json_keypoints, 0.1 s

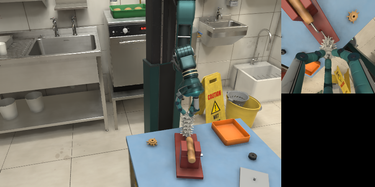R 381 -145 1024, 0 0 -100, -100 3 0, 20, tips 0 -17 152, 17 10 153, -17 10 153. Base. Camera 1061 -639 1591, -80 33 -50, 39 92 -2
{"arm": {"points": [380.6, -144.4, 1143.6, 401.2, -145.4, 1023.7, 361.0, -144.1, 1023.5], "thumb": [0.0, -16.9, 152.0], "index": [16.6, 9.6, 152.8], "middle": [-16.5, 9.5, 153.0]}, "base": [0.0, 0.0, 0.000]}

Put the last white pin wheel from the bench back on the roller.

{"arm": {"points": [380.8, -144.4, 1142.2, 403.1, -145.4, 1022.3, 359.5, -144.0, 1022.1], "thumb": [0.0, -21.9, 152.0], "index": [18.6, 10.6, 151.9], "middle": [-18.5, 10.5, 152.0]}}
